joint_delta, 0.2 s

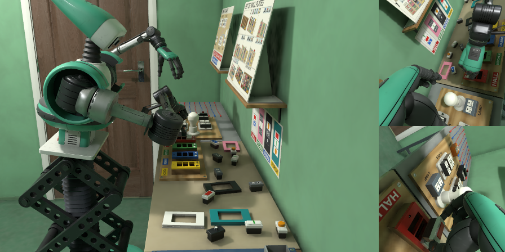R joints 77 5 -85 106 37 -65 3, 388 213 88, 49 0 -87, 0 100 0, 26, tips 15 18 124, 15 72 125, 7 45 63, -10 42 56, -22 42 51. L joints 100 113 -60 124 125 -82 -27, 320 369 302, 2 0 -100, -71 70 -1, 96, tips 15 12 123, 21 -106 124, 4 -106 125, -13 -107 122, -28 -104 102. Torso joints 218. Base. Camera 369 -1270 546, 3 96 -29, 100 -3 0

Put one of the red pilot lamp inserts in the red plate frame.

R498502496501492502501485t501513498i501488497m500499500r500499501l500500500 B500500500
